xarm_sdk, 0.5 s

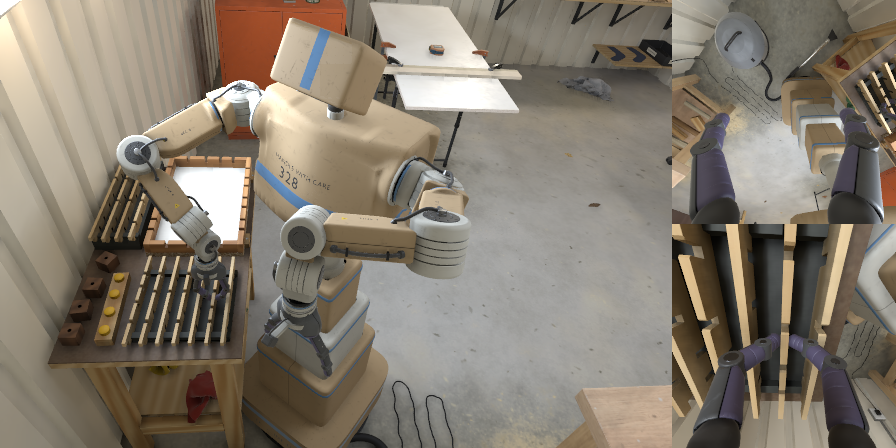R 287 -187 45, 0 0 -100, -63 78 0, 6, tips 0 -11 147, 0 12 147. L 404 212 335, 0 0 -100, 0 -100 0, 126, tips 0 75 146, 0 -74 147. Base. Camera 779 495 1137, -62 -37 -69, -58 81 8
right.set_servo_cartesian([287.0, -187.1, 45.0, 179.9, 0.1, -140.9])
right.set_gripper_position(42)
right.move_thumb(0.0, -11.1, 146.7)
right.move_index(0.0, 11.8, 147.2)
left.set_servo_cartesian([403.5, 212.2, 335.4, 179.9, 0.1, 0.0])
left.set_gripper_position(850)
left.move_thumb(0.0, 74.6, 146.0)
left.move_index(0.0, -74.0, 146.6)
base.move(0.0, 0.0, 0.0)

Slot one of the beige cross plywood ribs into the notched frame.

right.set_servo_cartesian([286.6, -186.9, 72.3, 180.2, 1.1, -140.9])
right.set_gripper_position(0)
right.move_thumb(0.0, 20.6, 124.9)
right.move_index(0.0, -33.0, 113.8)
left.set_servo_cartesian([403.5, 212.0, 335.4, 179.9, 0.1, 0.0])
base.move(0.0, 0.1, 0.0)
